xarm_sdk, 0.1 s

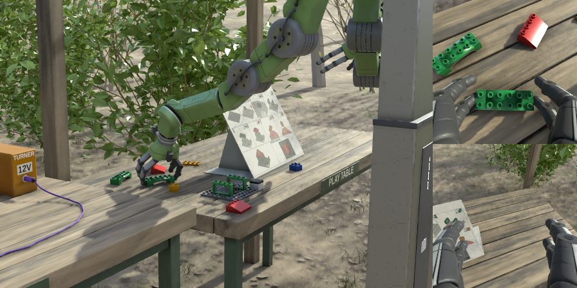R 354 -618 339, 77 -26 -58, -31 -95 1, 126, tips 18 -74 147, 18 74 147, -18 74 147, -18 -74 147. L 657 89 26, 45 -25 -86, -50 -87 0, 92, tips 18 55 147, 18 -53 147, -18 -54 147, -18 55 147. Base. Camera -629 1782 585, 52 -83 -21, -85 -53 0
right.set_servo_cartesian([354.0, -618.4, 338.7, 178.7, -54.7, -16.9])
right.set_gripper_position(850)
right.move_thumb(18.4, -73.9, 146.7)
right.move_index(18.4, 73.7, 146.7)
right.move_middle(-18.4, 73.7, 146.7)
right.move_ring(-18.4, -73.7, 146.7)
left.set_servo_cartesian([657.4, 89.1, 26.4, -180.0, -30.9, -29.8])
left.set_gripper_position(623)
left.move_thumb(18.3, 55.2, 146.6)
left.move_index(18.4, -53.3, 146.7)
left.move_middle(-18.4, -54.5, 146.8)
left.move_ring(-18.4, 54.8, 146.5)
base.move(0.0, 0.0, 0.0)

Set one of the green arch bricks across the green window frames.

right.set_servo_cartesian([354.2, -618.3, 338.7, 178.7, -54.8, -16.9])
right.move_index(18.4, 73.6, 146.7)
right.move_middle(-18.4, 73.6, 146.7)
right.move_ring(-18.4, -73.6, 146.7)
left.set_servo_cartesian([657.8, 89.2, 27.6, -180.0, -30.9, -29.7])
left.set_gripper_position(545)
left.move_thumb(18.3, 49.2, 147.6)
left.move_index(18.4, -42.3, 147.7)
left.move_middle(-18.4, -43.5, 147.8)
left.move_ring(-18.4, 43.8, 147.5)
base.move(-0.1, 0.0, 0.0)
